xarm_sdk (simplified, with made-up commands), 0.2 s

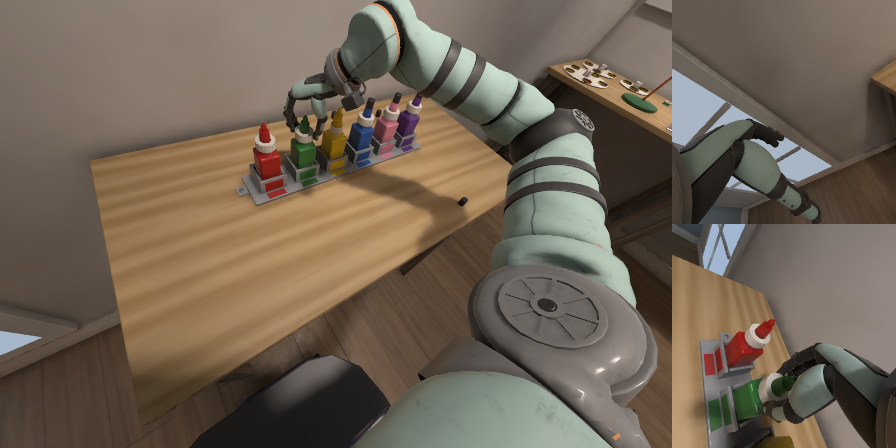R 563 -254 118, 0 0 -100, 83 56 0, 32, tips 12 16 105, 18 62 105, 3 59 106. L 441 388 284, 0 0 -100, -95 -30 0, 81, tips 13 10 103, 18 -89 104, 3 -90 105. Base. Camera 216 -46 406, 38 -41 -83, -53 -83 17
right.set_servo_cartesian([563.3, -253.6, 118.2, 179.8, 0.2, 124.3])
right.set_gripper_position(336)
right.move_thumb(12.2, 15.9, 104.6)
right.move_index(18.1, 61.7, 105.4)
right.move_middle(3.3, 59.0, 105.6)
left.set_servo_cartesian([441.3, 387.7, 284.5, -180.0, 0.0, -72.7])
left.set_gripper_position(850)
left.move_thumb(12.7, 10.3, 103.3)
left.move_index(17.8, -89.1, 104.2)
left.move_middle(3.5, -89.6, 105.2)
base.move(0.0, 0.0, 0.0)

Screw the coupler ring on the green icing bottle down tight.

right.set_servo_cartesian([563.3, -253.5, 118.3, 179.9, 0.2, 124.3])
right.set_gripper_position(391)
right.move_thumb(12.2, 12.9, 104.6)
right.move_index(18.1, 64.8, 105.4)
right.move_middle(3.3, 64.0, 105.6)
left.set_servo_cartesian([441.3, 387.7, 284.5, -180.0, -0.1, -72.7])
base.move(0.1, -0.1, 0.0)
